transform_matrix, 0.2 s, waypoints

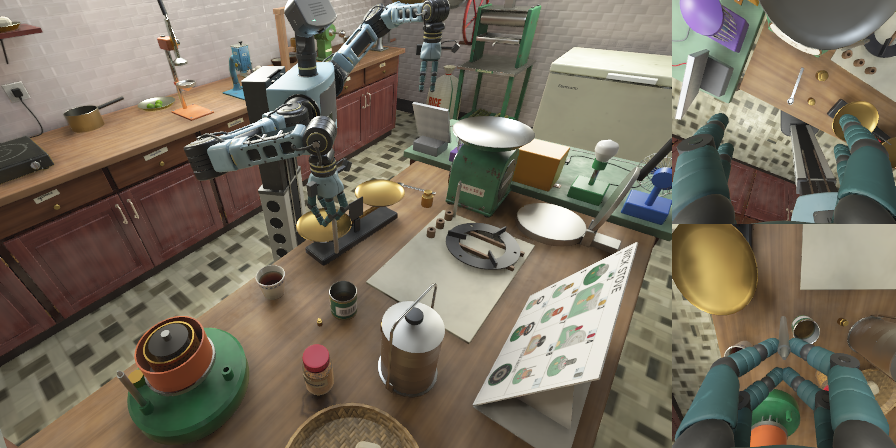R 232 -478 278, 2 1 -100, 88 -47 1, 6, tips 19 -11 130, 19 11 130, -19 4 131, -19 -6 131. L 435 183 419, 0 0 -100, 0 -100 0, 112, tips 19 66 131, 19 -66 131, -19 -66 131, -19 66 131. Base. Camera 449 -1170 815, -22 76 -61, 97 24 -5
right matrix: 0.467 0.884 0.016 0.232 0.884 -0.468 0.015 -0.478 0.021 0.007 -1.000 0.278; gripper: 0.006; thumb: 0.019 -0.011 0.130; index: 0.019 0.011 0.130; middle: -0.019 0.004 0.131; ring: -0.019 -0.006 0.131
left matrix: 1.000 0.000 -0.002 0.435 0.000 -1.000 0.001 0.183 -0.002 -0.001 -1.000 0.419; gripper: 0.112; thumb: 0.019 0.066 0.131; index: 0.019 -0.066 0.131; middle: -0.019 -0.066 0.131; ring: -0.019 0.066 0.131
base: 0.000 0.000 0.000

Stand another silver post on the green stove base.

right matrix: 0.513 0.858 0.008 0.164 0.858 -0.513 -0.006 -0.546 -0.001 0.010 -1.000 0.283; gripper: 0.000; thumb: 0.019 0.003 0.124; index: 0.019 -0.010 0.119; middle: -0.019 -0.019 0.117; ring: -0.019 0.015 0.118
left matrix: 1.000 0.000 -0.002 0.435 0.000 -1.000 0.000 0.183 -0.002 0.000 -1.000 0.418
